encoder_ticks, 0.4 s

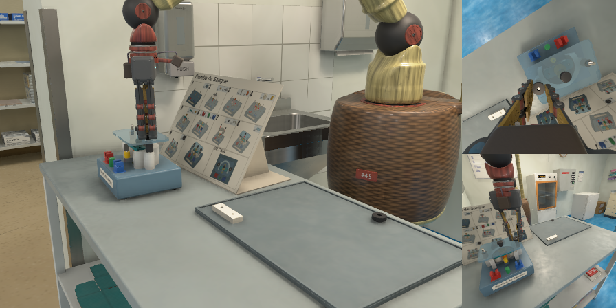R joints 35 38 22 64 0 56 12, 628 -410 162, 0 0 -100, -72 -69 0, 27. Torso joints 313. Camera 1337 393 401, -76 -58 -28, -61 79 0
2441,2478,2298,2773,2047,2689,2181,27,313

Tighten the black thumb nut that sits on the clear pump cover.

2440,2476,2299,2775,2049,2687,2792,17,313
